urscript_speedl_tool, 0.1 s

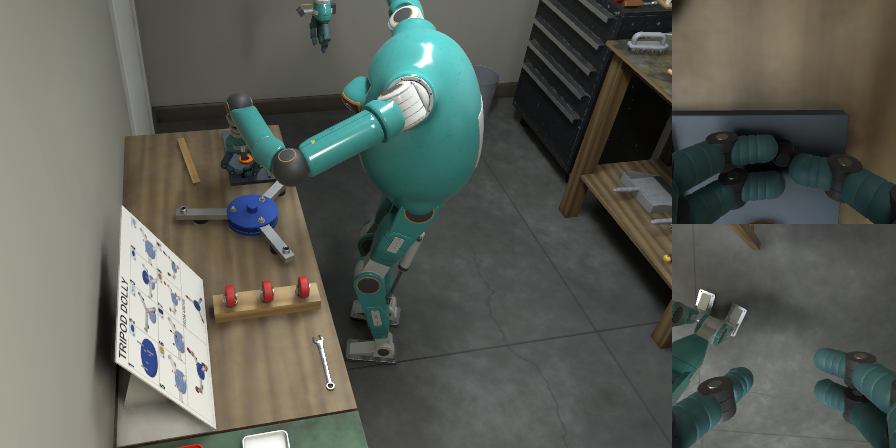R -2 977 2021, 0 100 0, -35 0 94, 40, tips 0 -29 145, 12 28 146, -12 28 146. L -216 1169 1541, 0 100 0, -99 0 -17, 4, tips 0 12 130, 12 -12 131, -12 -6 130. Base. Camera 1187, 3 66 75, 100 -5 0

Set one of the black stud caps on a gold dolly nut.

speedl(in_tool([0.000, 0.000, 0.000, 0.00, 0.00, 0.00]), a=5) # right
rq_move(175) # right
set_thumb([0.000, 0.000, 0.000]) # right
set_index([0.000, 0.000, 0.000]) # right
set_middle([0.000, 0.000, 0.000]) # right
speedl(in_tool([0.009, -0.005, -0.090, 0.00, 0.00, 0.00]), a=5) # left
rq_move(254) # left
set_thumb([0.000, 0.000, 0.000]) # left
set_index([0.000, 0.000, 0.000]) # left
set_middle([0.000, 0.000, 0.000]) # left
set_base([0.000, 0.000, 0.00])
